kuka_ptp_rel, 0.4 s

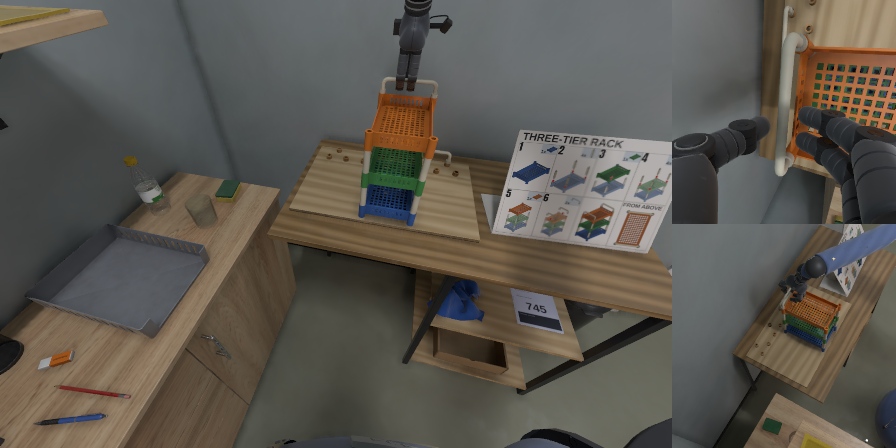R joints 126 26 -121 79 -74 15 -24, 976 -252 349, 32 -11 -94, -91 26 -33, 28, tips 0 -26 176, 15 24 178, -15 24 178. Torso joints 653. Base. Camera 138 -9 629, 69 -3 -72, -5 -100 0

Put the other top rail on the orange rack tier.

PTP_REL {A1 0.64, A2 0.01, A3 0.27, A4 0.14, A5 -0.65, A6 0.39, A7 -0.06}
GRIP(29.3)
